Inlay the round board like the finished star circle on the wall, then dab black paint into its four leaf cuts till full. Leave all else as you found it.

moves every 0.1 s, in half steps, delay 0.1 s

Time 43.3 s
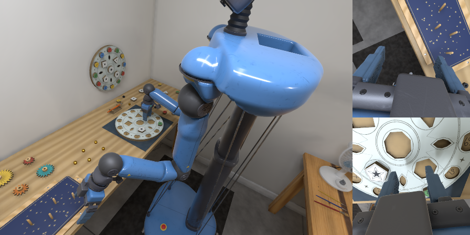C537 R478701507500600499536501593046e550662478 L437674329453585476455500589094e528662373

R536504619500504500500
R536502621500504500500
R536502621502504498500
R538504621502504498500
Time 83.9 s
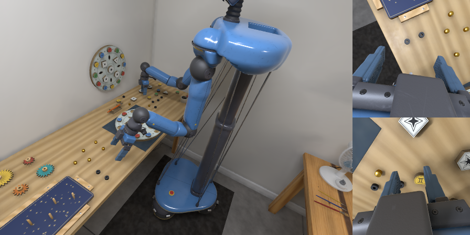C537 R460700586500600499458500591045e535652558 L451674398453585476455500589094e542662441

R526508522500414498500
R526512520500414498500
R524514520500418500500
R522518520500424500500
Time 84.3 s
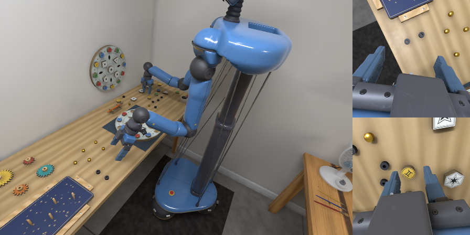C537 R466701591500600500408500539045e538653558 L451674398453585476455500589094e542662441

R518520514500440500500
R514518510502456500500
R508514506502472500500
R504510504500488500500
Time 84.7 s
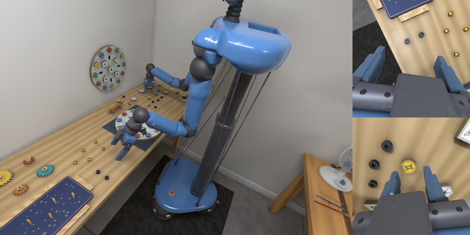C537 R470705595500600500400500493045e541654559 L451674398453585476455500589094e542662441

hold
R500504500
R500504500500500500500
R500502500
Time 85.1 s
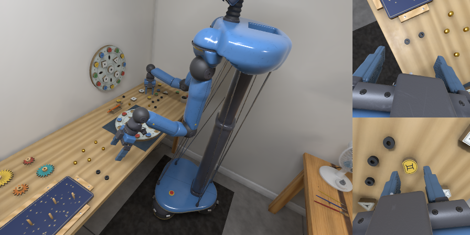C537 R471706595500600500401500488045e542655559 L451674398453585476455500589094e542662441

R500502500
R502508500500496500500
R502518500500492500500
R502528500
